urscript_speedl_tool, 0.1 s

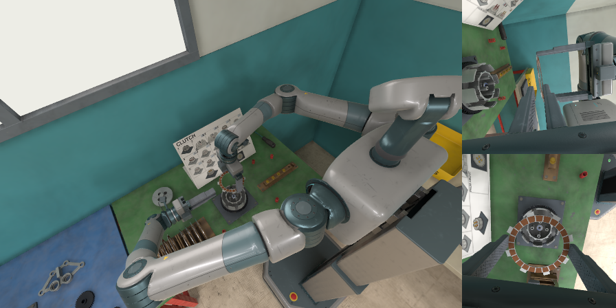R -60 829 484, -1 100 -1, 53 0 -85, 114. L -145 839 426, 84 5 54, 4 -100 2, 16. Base. Camera 1065, -6 80 60, 100 8 0

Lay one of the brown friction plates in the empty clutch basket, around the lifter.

speedl(in_tool([0.002, 0.001, 0.156, -0.01, 0.00, -0.04]), a=5) # right
rq_move(49) # right
speedl(in_tool([-0.028, -0.027, -0.068, 0.90, 0.00, -0.02]), a=5) # left
rq_move(223) # left
set_base([0.000, 0.000, 0.00])
